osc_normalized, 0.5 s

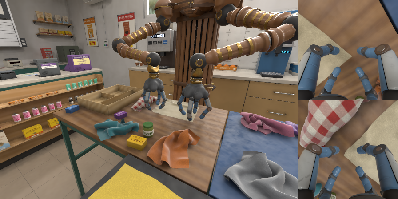R 576 -31 46, 0 0 -100, -2 100 0, 75, tips 0 -48 179, 47 0 179, 0 47 179, -47 0 179. L 568 219 43, -1 0 -100, -5 100 0, 75, tips 0 47 179, 47 0 179, 0 -47 179, -47 0 178. Base. Camera 1256 401 391, -77 -53 -36, -56 83 -2

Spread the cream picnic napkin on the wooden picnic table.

[0.024, -0.008, -0.162, 0.000, 0.000, 0.000, 0.23, 0.000, 0.000, 0.000, 0.000, 0.000, 0.000, 0.000, 0.000, 0.000, 0.000, 0.000, 0.000, 0.024, -0.001, -0.141, 0.000, 0.000, 0.000, 0.23, 0.000, 0.000, 0.000, 0.000, 0.000, 0.000, 0.000, 0.000, 0.000, 0.000, 0.000, 0.000, 0.000, 0.000, 0.000]
